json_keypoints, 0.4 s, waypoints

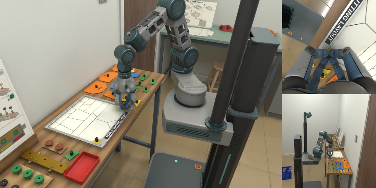R 362 108 30, 0 0 -100, 96 -28 0, 8, tips 0 -14 156, 13 0 157, 0 13 158, -14 0 157. Base. Camera 66 929 634, 22 -82 -53, -96 -27 3
{"arm": {"points": [362.0, 107.9, 150.0, 348.8, 112.4, 30.0, 376.0, 104.4, 30.1], "thumb": [0.0, -14.1, 156.4], "index": [13.0, 0.0, 157.3], "middle": [0.0, 13.3, 157.6], "ring": [-14.4, 0.0, 157.0]}, "base": [0.0, 0.0, 0.000]}

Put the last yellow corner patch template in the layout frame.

{"arm": {"points": [361.4, 107.1, 151.9, 343.2, 112.7, 31.9, 379.9, 101.9, 32.0], "thumb": [0.0, -18.2, 156.4], "index": [18.0, 0.0, 157.3], "middle": [0.0, 18.3, 157.6], "ring": [-19.4, 0.0, 157.0]}}
